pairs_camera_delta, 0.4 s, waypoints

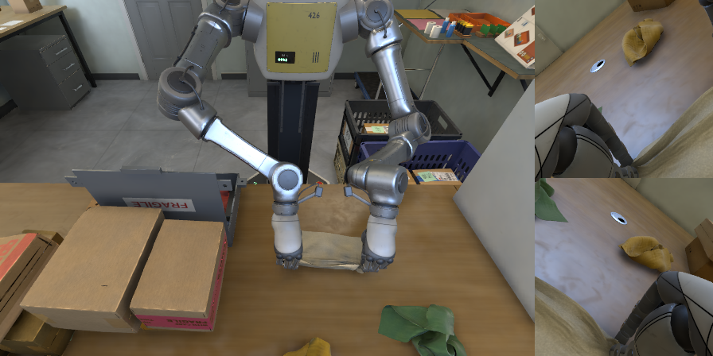R 63 222 725, 1 72 69, 1 69 -73, 0, tips 17 43 133, 18 59 134, 7 49 68, -11 46 61. L 255 227 717, 1 73 69, 15 -68 72, 0, tips 17 -43 133, 18 -59 134, 7 -49 68, -11 -47 60. Base. Camera 682, -1 -72 -69

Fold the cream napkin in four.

R: position x=-1 y=+3 z=-2 rotation rx=-0.1 ry=+0.0 rz=+0.0 thumb thumb_x=+0 thumb_y=+2 thumb_z=-1 index index_x=+1 index_y=-2 index_z=-1 middle middle_x=+0 middle_y=-1 middle_z=+5 ring ring_x=+0 ring_y=-2 ring_z=+5 | L: position x=-1 y=+3 z=-2 rotation rx=-0.1 ry=+0.0 rz=+0.0 thumb thumb_x=+0 thumb_y=-1 thumb_z=+0 index index_x=+0 index_y=+1 index_z=+0 middle middle_x=+0 middle_y=-1 middle_z=+4 ring ring_x=+0 ring_y=+2 ring_z=+5 | base forward=+0 left=+0 turn_left=+0.0
